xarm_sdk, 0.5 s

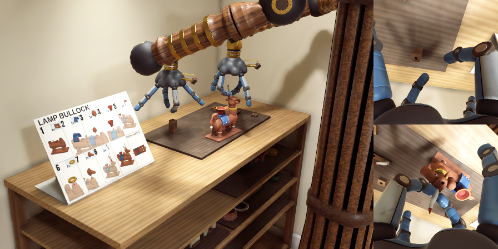R 596 -147 1046, 3 -2 -100, 6 100 -2, 8, tips 0 -14 162, 115 0 177, 0 13 162, -116 0 177. L 699 119 1011, 0 0 -100, -92 40 0, 53, tips 0 36 166, 144 0 159, 0 -36 166, -146 0 158. Base. Camera -652 1270 1654, 68 -63 -37, -67 -74 2
right.set_servo_cartesian([596.3, -147.2, 1046.0, -178.9, 2.0, 176.3])
right.set_gripper_position(34)
right.move_thumb(0.0, -14.2, 161.8)
right.move_index(115.3, 0.4, 177.4)
right.move_middle(-0.1, 13.4, 161.9)
right.move_ring(-116.1, -0.2, 176.6)
left.set_servo_cartesian([699.4, 118.9, 1010.6, 180.0, 0.1, -113.6])
left.set_gripper_position(228)
left.move_thumb(0.0, 35.7, 166.0)
left.move_index(144.4, 0.0, 159.1)
left.move_middle(-0.5, -36.4, 166.4)
left.move_ring(-145.8, 0.0, 157.7)
base.move(0.0, 0.0, 0.0)

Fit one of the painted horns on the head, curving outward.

right.set_servo_cartesian([596.2, -147.5, 1047.2, -178.9, 2.1, 176.3])
right.set_gripper_position(55)
right.move_thumb(0.0, -17.2, 162.3)
right.move_index(115.2, 0.4, 177.5)
right.move_middle(-0.1, 16.1, 162.5)
right.move_ring(-115.7, -0.2, 176.8)
left.set_servo_cartesian([699.5, 118.8, 1010.6, 180.0, 0.1, -113.6])
left.set_gripper_position(232)
left.move_index(147.2, 0.0, 156.4)
left.move_middle(-0.4, -37.0, 166.6)
left.move_ring(-145.7, 0.0, 157.8)
